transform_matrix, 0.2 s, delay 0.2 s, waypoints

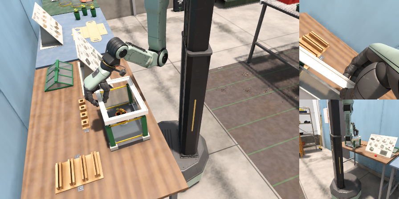R 360 306 203, 2 2 -100, 94 35 2, 16, tips 19 35 149, 30 71 150, 8 71 150, -13 52 67. Base. Camera 99 1037 857, 3 -74 -67, -100 1 -6
matrix: -0.345 0.938 0.016 0.360 0.938 0.345 0.017 0.306 0.011 0.021 -1.000 0.203; gripper: 0.016; thumb: 0.019 0.035 0.149; index: 0.030 0.071 0.150; middle: 0.008 0.071 0.150; ring: -0.013 0.052 0.067
base: 0.000 0.000 0.000

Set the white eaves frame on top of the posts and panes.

matrix: -0.329 0.944 0.036 0.360 0.944 0.328 0.031 0.306 0.018 0.045 -0.999 0.201; gripper: 0.001; thumb: 0.021 0.061 0.140; index: 0.028 0.059 0.146; middle: 0.007 0.059 0.145
